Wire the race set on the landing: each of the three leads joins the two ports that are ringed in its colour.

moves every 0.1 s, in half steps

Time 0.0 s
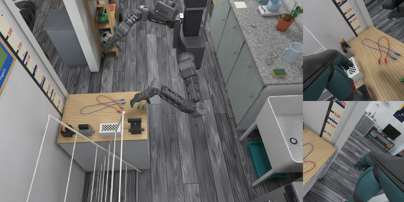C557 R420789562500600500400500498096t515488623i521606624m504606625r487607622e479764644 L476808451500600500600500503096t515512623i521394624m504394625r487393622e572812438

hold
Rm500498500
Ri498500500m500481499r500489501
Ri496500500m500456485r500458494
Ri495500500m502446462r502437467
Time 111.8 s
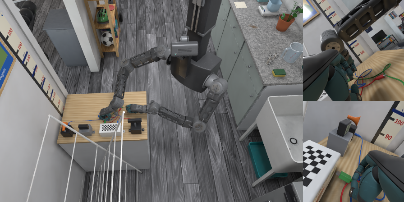C557 R399871455490598481401490504000t516541607i518556610m506545562r490544555e444822554 L448859468437578502577562488011t518472606i517434608m506457574r490460566e581857434

R498488496519494505500
R501492490519494503500
R503494487
R503496487504500501500
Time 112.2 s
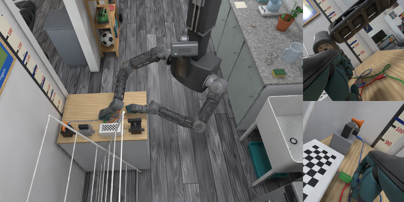C557 R399870453488599490401488500000t516541607i518556610m506545562r490544555e444821549 L448858468437578502577562488011t518472606i517434608m506457574r490460566e581857434

R502498488
R502498488500502500500t504517488i504481487m500500501r500499500
Rt504520485i505479484
Rt505522484i506478483
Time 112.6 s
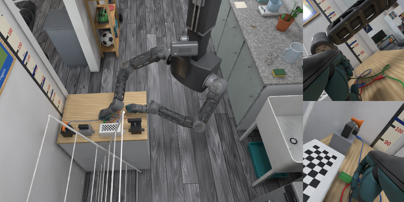C557 R399870453488599491401488501000t516541607i518556610m506545563r490543555e444821547 L448859468437578502577563488011t518472606i517434608m506457574r490460566e581857434

Rt505522483i505477482r500500501
Rm500500501
Rt506523482i506476481
Ri506476480m500499502r500499501
R500496497497500500500t506524481i506475480
R497496503496500502500t506524480i506475479
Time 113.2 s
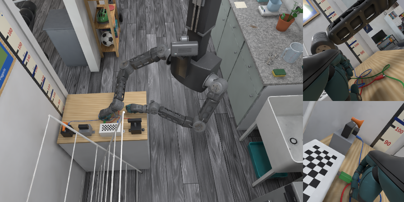C557 R399870453488599491401488501000t516541607i518556610m506544564r490542557e444821548 L448859468437578502577563488011t518472606i517434608m506457574r490460566e581857434

R498500509
R499504510t506525479i507474478m500501500
R501504508t505522483i506477482m500501498r500501499
Rt504518487i504480486r500501498
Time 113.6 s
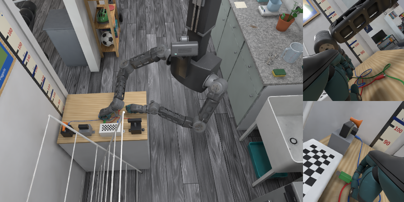C557 R399870455487599490401487501000t516541607i518556610m506545564r490542557e444821550 L448859468437578502577562488011t518472606i517434608m506457574r490460566e581857434

Rt504516489i504483488m500500498
hold
hold
R496500505493492499500
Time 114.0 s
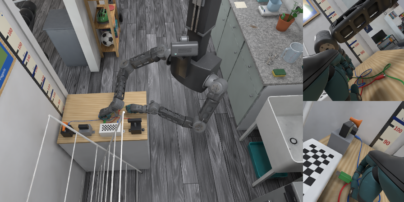C557 R399870455487599490401487501000t517541608i518555610m506545562r490543555e444821550 L448859468437578502577562488011t518472606i517434608m506457574r490460566e581857434

R493502505484484497500
R492504504480478493500t503518488i504482487
R495506496478476492500t503516489i504483488
R498504490484482494500
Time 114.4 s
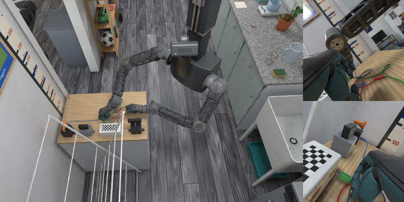C557 R398870455493597476401490489000t516541608i518555610m506545562r490543555e443821558 L448859468437578502577563488011t518472606i517434608m506457574r490460566e581857434

R502502486491492498500
R502498486
R503498487
Rt504518487i504482487r500500501
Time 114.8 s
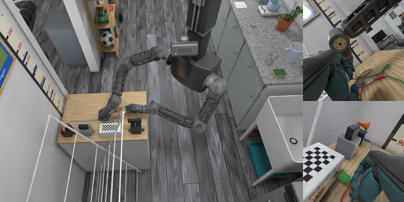C557 R398871453495596473401491486000t516541608i518555610m506545562r490543555e444821559 L448859468437578502577562488011t518472606i517434608m506457574r490460566e581857434

Rt505521485i505479485
Rt505523482i505477482
Rt506526479i506475479
Rt507529474i507472474
R500494497499502502500t508530473i508471473
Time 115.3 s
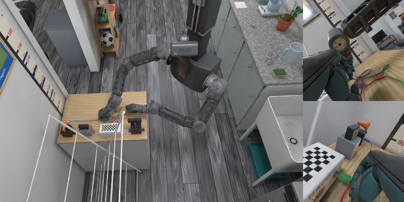C557 R398871453495596473401491486000t516541608i518556610m506545562r490543556e444821559 L448859468437578502577563488011t518472606i517434608m506457574r490460566e581857434

R498494506
R497498510
R498500512t507528474i507471474
R501504508t506525479i507474478m500501499r500501499
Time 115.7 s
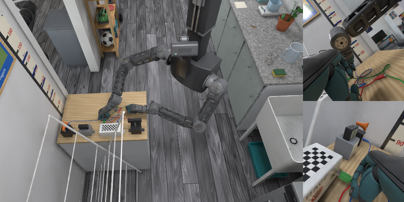C557 R398870454494596472401490487000t516542608i518556610m506545562r490543556e444821560 L448858467437578502577563488011t518472606i517434608m506457574r490460566e581857434

R500502503t505521483i506477482m500501498r500501498
Rt504517487i504480486
Rt504516488i504482488m500500501
hold
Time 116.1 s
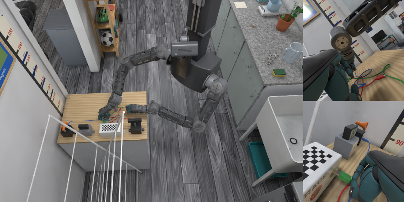C557 R398871455494596472401490487000t517541608i519556610m506546561r490544554e444821561 L448858468437578502577563488011t518472606i517434608m506457574r490460566e581857434

R502500501r500500501
R506498500496496499500
R511498499494492498500e497490513
R512498495
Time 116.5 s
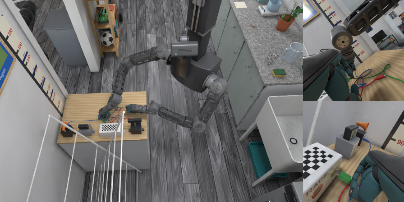C557 R399870455495595470402490485000t517541608i518556610m506546562r490544555e444820562 L448858468437578502577562488011t518472606i517434608m506457574r490460566e581857434

R507498488500496497500
R506498484
R503498487500502500500
Rt504518487i504481487m500499501r500499500
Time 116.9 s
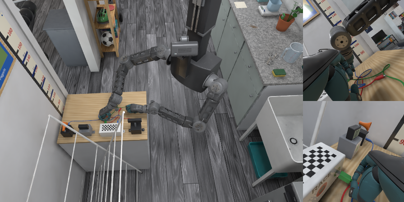C557 R400870453496595471402491484000t516541608i518556610m506546562r490544555e443820561 L448859468437578502577563488011t518472606i517434608m506457574r490460566e581857434

Rt504521484i505479484
Rt505524481i506476481
Rt506526478i507474478
Rt507529474i508472474
R500496497t507530472i508471472
